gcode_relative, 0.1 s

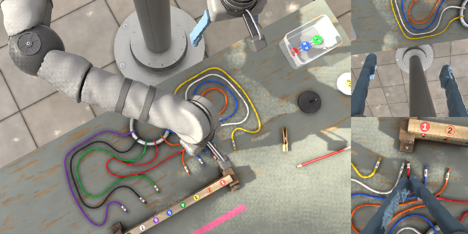R 639 86 43, 24 17 -96, 60 -80 1, 0. L 387 151 229, 0 0 -100, 3 -100 0, 124. Camera 647 -3 877, -13 2 -99, 16 99 0

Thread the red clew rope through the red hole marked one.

T1 G91 G1 X2.5 Y-0.5 Z2.0 A2.4 B-3.1 C-0.1 S0.0
